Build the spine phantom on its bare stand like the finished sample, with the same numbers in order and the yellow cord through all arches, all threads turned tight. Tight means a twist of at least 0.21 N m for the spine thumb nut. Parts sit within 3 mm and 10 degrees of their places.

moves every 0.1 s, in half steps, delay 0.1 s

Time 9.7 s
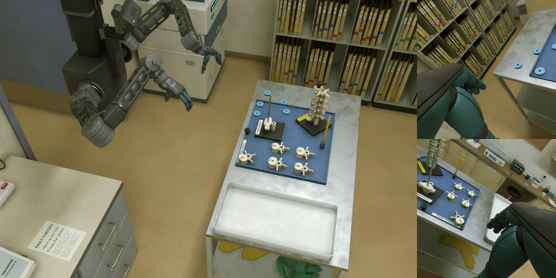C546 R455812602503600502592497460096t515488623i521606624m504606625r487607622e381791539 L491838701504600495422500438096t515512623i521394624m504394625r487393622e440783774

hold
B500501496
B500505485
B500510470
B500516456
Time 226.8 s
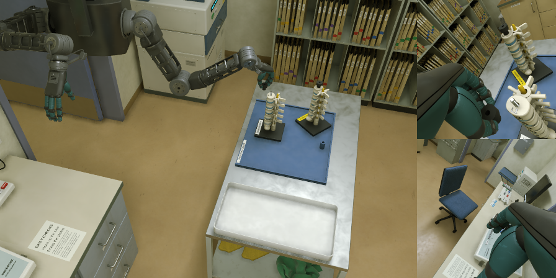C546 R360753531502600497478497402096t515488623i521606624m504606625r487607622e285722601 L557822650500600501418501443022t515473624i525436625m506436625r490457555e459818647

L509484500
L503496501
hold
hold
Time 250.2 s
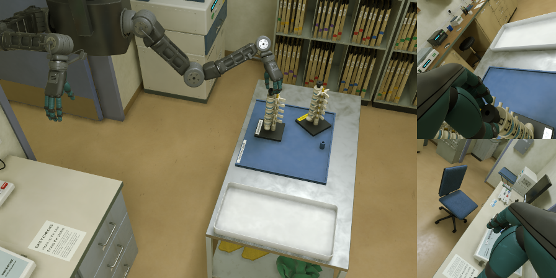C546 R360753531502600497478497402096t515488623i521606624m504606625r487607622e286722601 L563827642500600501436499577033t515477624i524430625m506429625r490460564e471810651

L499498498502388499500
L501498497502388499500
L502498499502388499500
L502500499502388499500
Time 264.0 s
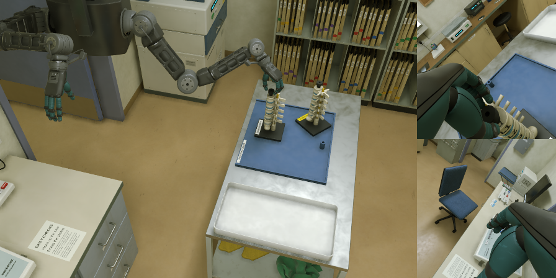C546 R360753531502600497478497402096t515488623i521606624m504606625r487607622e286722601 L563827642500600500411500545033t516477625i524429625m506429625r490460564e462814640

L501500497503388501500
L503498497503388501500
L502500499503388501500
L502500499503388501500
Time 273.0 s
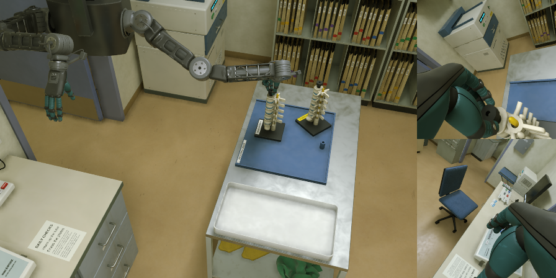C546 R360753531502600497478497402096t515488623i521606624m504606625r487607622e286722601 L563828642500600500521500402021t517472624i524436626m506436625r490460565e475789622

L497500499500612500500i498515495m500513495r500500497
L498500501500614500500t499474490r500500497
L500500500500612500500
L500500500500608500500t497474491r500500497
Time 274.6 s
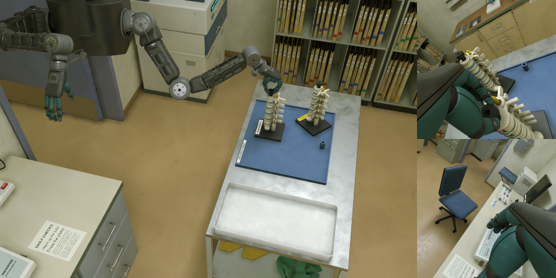C546 R360753531502600497478497402096t515488623i521606624m504606625r487607622e286722601 L563828643500600501400500495020t519471624i524435626m506437625r490457556e456812629

L500500500500518500500
L500500500500518500500
L500500500500500500500
hold
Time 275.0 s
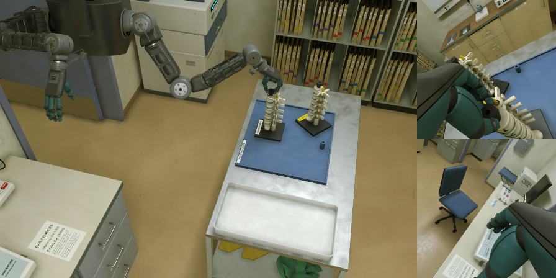C546 R360753531502600497478497402096t515488623i521606624m504606625r487607622e285722601 L563828642500600501400500506020t518471624i524436626m506436625r490457556e457813630

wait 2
Lt492474490
Lt496477492i498514495m500511495
Lt496489497i499506498m500505498
Lt500501500i500499500m500499500
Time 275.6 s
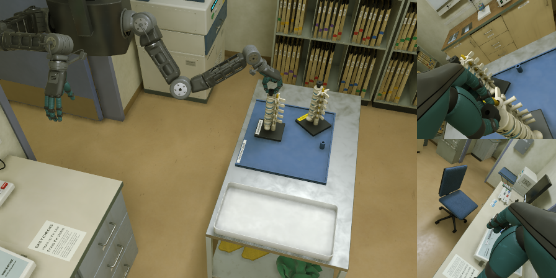C546 R360753531502600497478497402096t515488623i521606624m504606625r487607622e286722601 L563828642501600501400501502021t517472624i524436626m506436625r490457556e457813630

Lt500502500i500497500m500497500
Lt499504500i500496500m500495500
Lt498505500i500494500m500494500r500501503
Lt497505500i500496500m500496500r500501505
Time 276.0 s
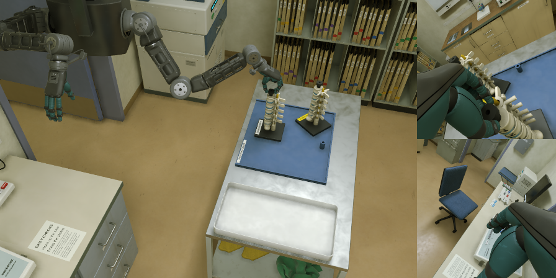C546 R360753531502600497478497402096t515488623i521606624m504606625r487607622e286722601 L563828643500600501400500502028t517475624i524432626m506432625r490457556e457813630

Lt498502500r500501505
Lr500501505
Lr500501505
Lr500502504
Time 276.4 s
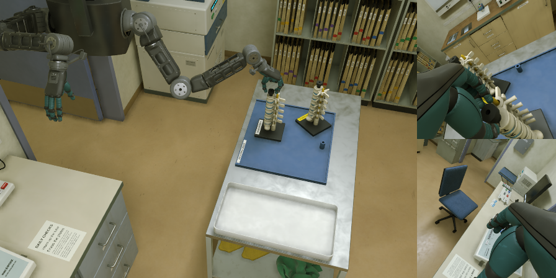C546 R360753531502600497478497402096t515488623i521606624m504606625r487607622e286722601 L563828643500600501400500502034t515478624i524429626m506429625r490459563e457813630

Li500501500
hold
hold
L500492500
L500482500
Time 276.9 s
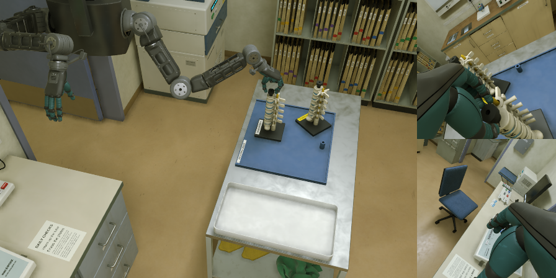C546 R360753531502600497478497402096t515488623i521606624m504606625r487607622e286722601 L563828643500600501400500502034t515478624i524430626m506429625r490460566e457813630

L500472500
L503468501
L507456506
L513444510
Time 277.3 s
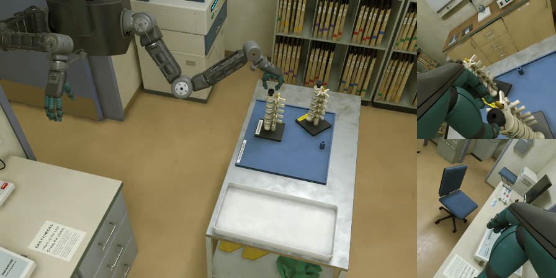C546 R360753531502600497478497402096t515488623i521606624m504606625r487607622e286722601 L564821643500600501400500502034t515478624i524430626m506429625r490460566e460810630

L520436515
L521438517
L518448516
L514464511
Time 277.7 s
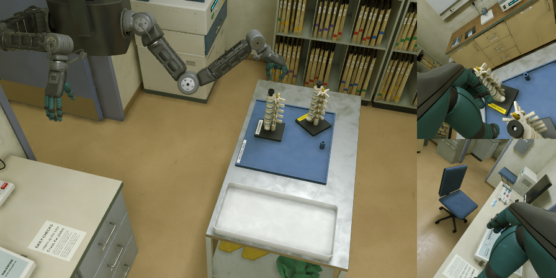C546 R360753531502600497478497402096t515488623i521606624m504606625r487607622e286722601 L568808646500600501400500502034t515478624i524430626m506429625r490460566e468805631

L507480506
L503492501
hold
hold
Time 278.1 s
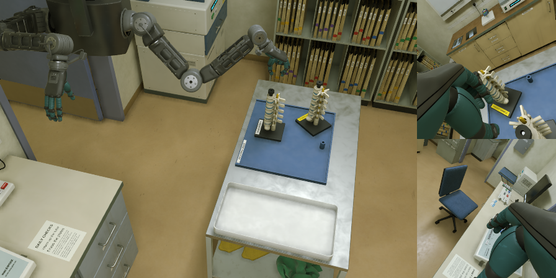C546 R360753531502600497478497402096t515488623i521606624m504606625r487607622e286722601 L569806647500600501400500502034t515478624i524430626m506429625r490460566e470803631

hold
hold
hold
hold
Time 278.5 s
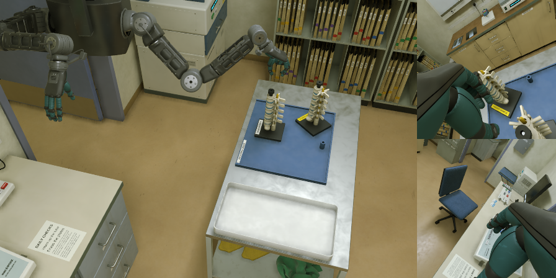C546 R360753531502600497478497402096t515488623i521606624m504606625r487607622e286722601 L569806647500600501400500502034t515478624i524430626m506429625r490460566e470803631

hold
hold
hold
hold
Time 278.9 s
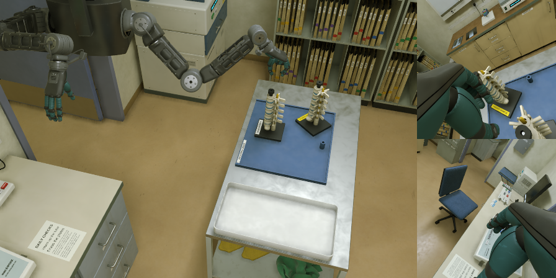C546 R360753531502600497478497402096t515488623i521606624m504606625r487607622e286722601 L569806647500600501400500502034t515478624i524430626m506429625r490460566e470803631

done
